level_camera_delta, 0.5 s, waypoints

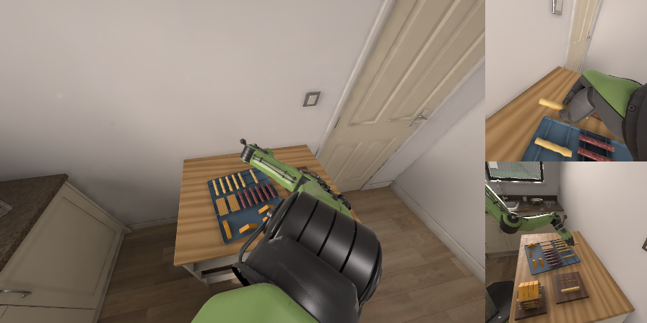R 109 635 633, -7 90 43, 93 -9 35, 4, tips 15 32 124, 16 59 125, 7 43 67, -10 41 59. Base. Head -52 46. Camera 799, 0 72 69, 100 0 0

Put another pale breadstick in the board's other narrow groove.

R651583466502514490496t501505499i501495498m500500500r500500500 B500500500
